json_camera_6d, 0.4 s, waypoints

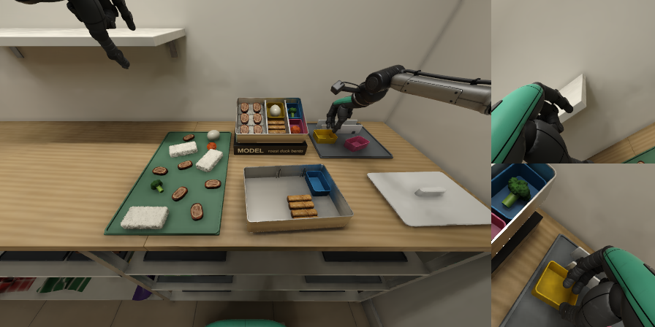R 328 -136 620, -1 74 67, -1 -67 74, 18, tips 15 30 125, 24 63 125, 7 63 125, -10 40 66, -21 39 60. L -222 -228 307, 0 22 98, 1 98 -22, 48, tips 15 -4 124, 15 -90 125, 6 -44 74, -10 -40 66, -22 -39 59. Base. Head 0 34. Camera 401, 0 -74 -67
{"right": {"position": [0.328, -0.136, 0.620], "rotation": [-1.000, 0.002, -0.015, -0.013, -0.675, 0.738], "gripper": 0.018, "thumb": [0.015, 0.030, 0.125], "index": [0.024, 0.063, 0.125], "middle": [0.007, 0.063, 0.125], "ring": [-0.010, 0.040, 0.066], "little": [-0.021, 0.039, 0.060]}, "left": {"position": [-0.222, -0.228, 0.307], "rotation": [1.000, -0.009, -0.001, 0.008, 0.976, -0.217], "gripper": 0.048, "thumb": [0.015, -0.004, 0.124], "index": [0.015, -0.090, 0.125], "middle": [0.006, -0.044, 0.074], "ring": [-0.010, -0.040, 0.066], "little": [-0.022, -0.039, 0.059]}, "base": [0.000, 0.000, 0.000], "head": [-0.006, 0.591]}

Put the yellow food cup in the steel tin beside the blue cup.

{"right": {"position": [0.326, -0.101, 0.652], "rotation": [-1.000, 0.001, -0.015, -0.012, -0.675, 0.738], "gripper": 0.018, "thumb": [0.015, 0.030, 0.125], "index": [0.024, 0.063, 0.125], "middle": [0.007, 0.063, 0.125], "ring": [-0.010, 0.040, 0.066], "little": [-0.021, 0.039, 0.059]}, "left": {"position": [-0.222, -0.228, 0.307], "rotation": [1.000, -0.009, -0.001, 0.008, 0.976, -0.217], "gripper": 0.048, "thumb": [0.015, -0.003, 0.124], "index": [0.015, -0.090, 0.125], "middle": [0.006, -0.044, 0.074], "ring": [-0.010, -0.040, 0.066], "little": [-0.021, -0.040, 0.059]}, "base": [0.000, 0.000, 0.000], "head": [-0.005, 0.590]}
